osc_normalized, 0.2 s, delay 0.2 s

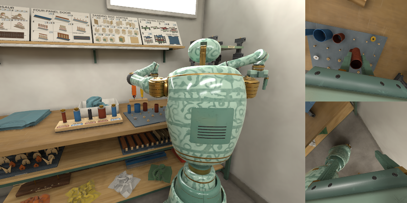R 319 -419 267, 0 0 -100, 0 -100 0, 110. L 581 291 196, 1 -1 -100, 45 -89 1, 28. Base. Camera -737 209 445, 96 7 -26, 7 -100 -1

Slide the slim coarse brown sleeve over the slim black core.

[0.000, 0.000, 0.000, 0.000, 0.000, 0.000, -1.00, -0.211, 0.276, 0.001, -0.002, -0.001, 0.045, 0.58, 0.000, 0.000, 0.000]
